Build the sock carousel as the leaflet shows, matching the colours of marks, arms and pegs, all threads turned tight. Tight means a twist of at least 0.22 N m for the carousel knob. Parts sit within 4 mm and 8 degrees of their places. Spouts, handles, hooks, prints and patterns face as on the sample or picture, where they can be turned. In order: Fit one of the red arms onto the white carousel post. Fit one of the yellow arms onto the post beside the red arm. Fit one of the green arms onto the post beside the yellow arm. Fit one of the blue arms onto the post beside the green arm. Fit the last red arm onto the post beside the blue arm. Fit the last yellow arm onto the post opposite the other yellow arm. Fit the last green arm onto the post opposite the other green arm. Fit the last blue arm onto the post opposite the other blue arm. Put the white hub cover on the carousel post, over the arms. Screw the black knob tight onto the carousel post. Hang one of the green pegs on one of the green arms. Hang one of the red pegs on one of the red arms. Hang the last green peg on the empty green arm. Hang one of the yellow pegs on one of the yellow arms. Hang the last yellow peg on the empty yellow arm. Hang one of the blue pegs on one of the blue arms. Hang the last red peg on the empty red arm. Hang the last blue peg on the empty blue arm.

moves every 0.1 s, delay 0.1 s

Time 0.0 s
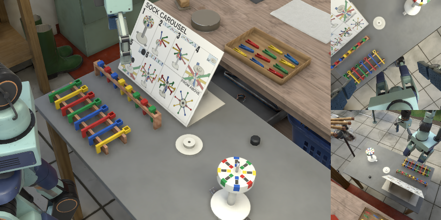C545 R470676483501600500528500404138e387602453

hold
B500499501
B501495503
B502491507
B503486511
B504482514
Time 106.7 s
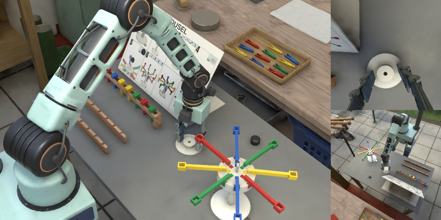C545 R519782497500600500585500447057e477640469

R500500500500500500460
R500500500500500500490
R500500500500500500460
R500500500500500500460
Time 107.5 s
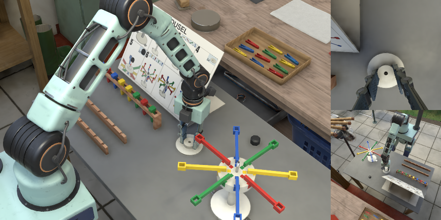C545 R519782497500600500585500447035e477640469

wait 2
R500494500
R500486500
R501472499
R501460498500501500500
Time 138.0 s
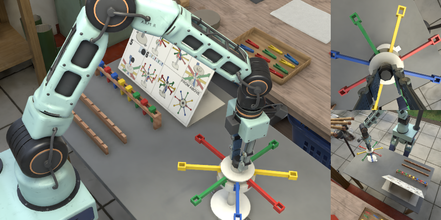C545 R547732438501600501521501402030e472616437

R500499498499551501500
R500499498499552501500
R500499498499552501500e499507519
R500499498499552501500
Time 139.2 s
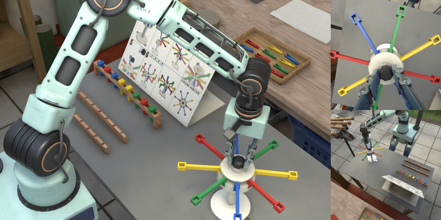C545 R547733437501600500416501554030e470626459

R500498500500551501500
R500498500500549501500
R500498500500531500500
hold
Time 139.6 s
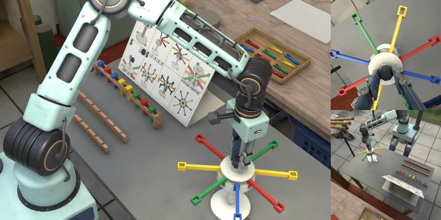C545 R547733438500600500465500594030e469630465

hold
hold
R500498499500500500515
hold
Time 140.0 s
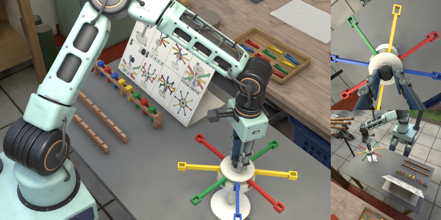C545 R547733438500600500466500594033e469630465

hold
hold
R499501501500488501500
R499501500500467501500
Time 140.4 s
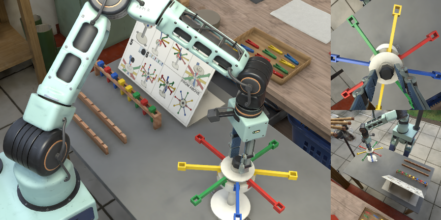C545 R547732437500600500460500592045e470630464

R500500499500453500500
R500500499501449500500e501488484
R500500500501448500500
R501501500500448500500
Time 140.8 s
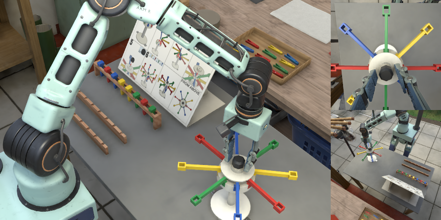C545 R547732437500600500408500539045e470624457

R500500499500449500500
R500500500500449500500
R501500500500449500500
R501500500500450501500
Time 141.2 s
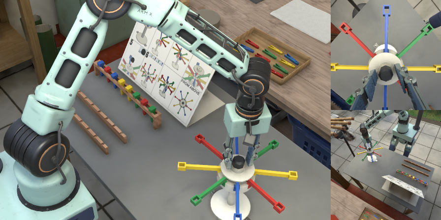C545 R547732437500600500407500463045e471620449

R501500500500449500500
R500500500501448500500
R500500500501448501500
R501500500500449500500e502497488
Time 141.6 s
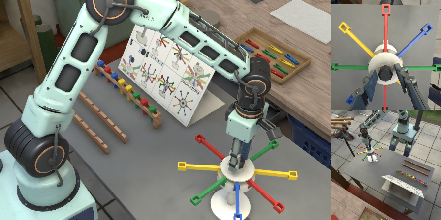C545 R547732437500600500461500408045e472618442

R501500501500449500500
R499500501500449500500
R500500500501449500500
R500500500501449501500
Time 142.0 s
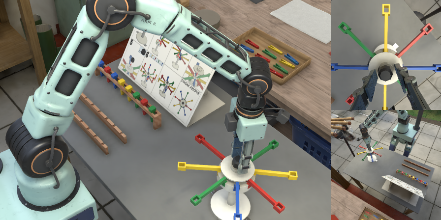C545 R547733437500600500536500407045e473616436

R500500500500448500500
R500500501500448500500
R500500501501448500500
R500500500501450500500
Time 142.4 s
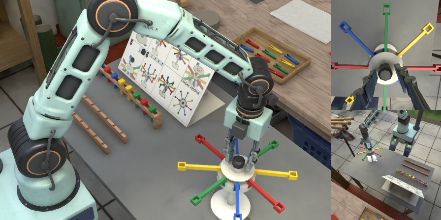C545 R548732438500600500592500461045e474615430

R499500500500449500500e501499492
R499500501500448500500
R499500501500448501500
R500500499500448500500
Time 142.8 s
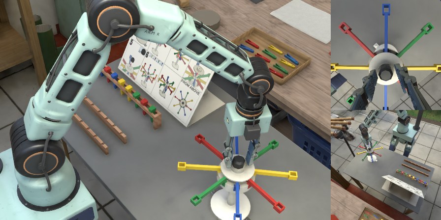C545 R547732438500600500593500536045e475615426

R499500500501447500500
R499500500501449500500
R500500500500460500500
R500500500500481500500
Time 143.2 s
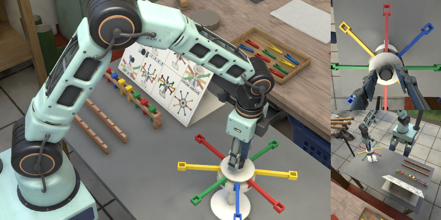C545 R547732438500600500546500589045e475615421

hold
hold
hold
R500500500500500500460
R500500500500500500460
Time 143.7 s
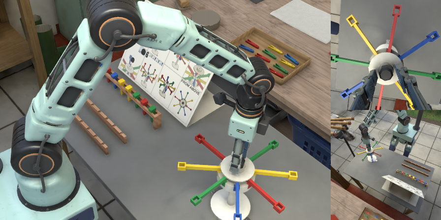C545 R547732438500600500542500591045e475615421

R500500500500500500460
R500500500500500500461
hold
hold
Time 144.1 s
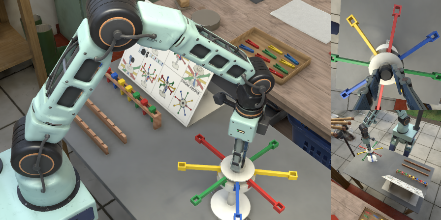C545 R547732438500600500542500591031e475615421

hold
hold
R500500500500512500500
R500500500500533500500
